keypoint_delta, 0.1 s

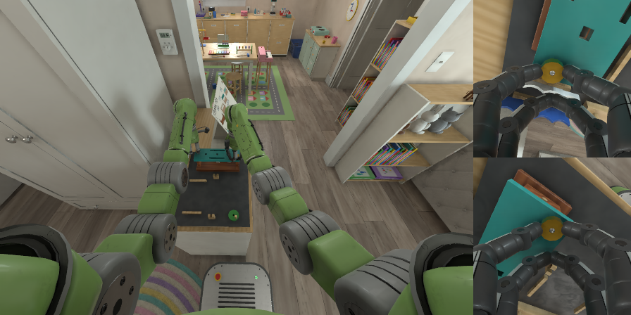R -17 632 502, -6 100 -5, 58 -1 -82, 17, tips 18 -16 146, 18 17 145, -18 3 146, -18 -6 145. L -229 632 547, -7 100 -2, 30 0 -95, 17, tips 19 16 145, 18 -17 145, -18 -4 145, -18 5 145. Base. Camera 752, -1 79 62, 100 1 0

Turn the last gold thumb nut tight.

R500499502511501497481501516t500529484i500460475m500462469r500538471 L500499504487500519512500492t500472484i500539475m500538470r500463471 B500500500
